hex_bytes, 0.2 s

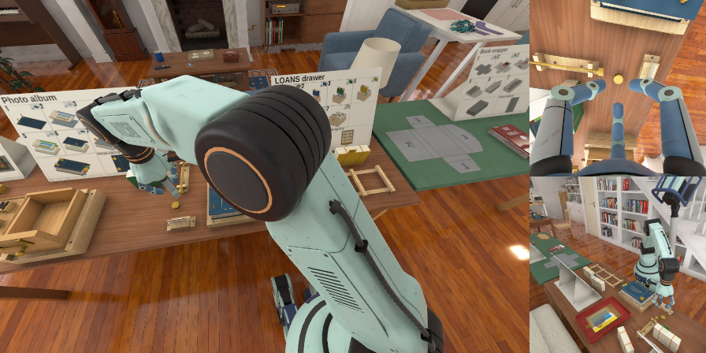R -289 472 288, 1 100 0, -21 0 -98, 40, tips 0 -28 146, 24 14 146, -24 15 146. Base. Head -10 55. Camera 1421, 0 82 57, 100 0 0

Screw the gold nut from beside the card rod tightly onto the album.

79B83E8107EA80E392B88800800800800800800800800800800800800800800
